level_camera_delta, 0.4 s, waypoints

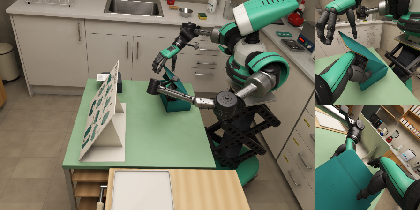R 105 695 1243, -15 98 -13, -76 -20 -62, 96, tips 15 -12 123, 21 104 125, 4 106 125, -13 107 122, -28 104 102. L 167 781 1132, 60 79 13, 1 16 -99, 0, tips 17 -40 123, 21 -55 124, 4 -49 124, -13 -48 121, -28 -51 109. Base. Camera 1683, 5 60 80, 100 -9 0

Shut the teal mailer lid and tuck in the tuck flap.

R501517502t500500501i500502500m500500500r500500500l500500500 L500501500500500500500t494487495i500506498m501510494l500500500 B500500500
